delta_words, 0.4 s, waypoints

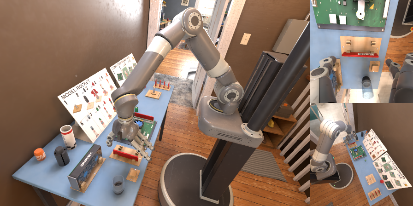R -77 587 473, 2 100 0, 97 -2 -26, 147, tips 0 -87 176, 30 123 159, 0 84 178, -30 124 158. Base. Camera 672, 6 55 83, 99 -11 0

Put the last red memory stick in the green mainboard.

R left 2 down 42 away 1 tipaway 1 ccw 1 close 1t500499500i500502498m500500500r500501499 B500500500
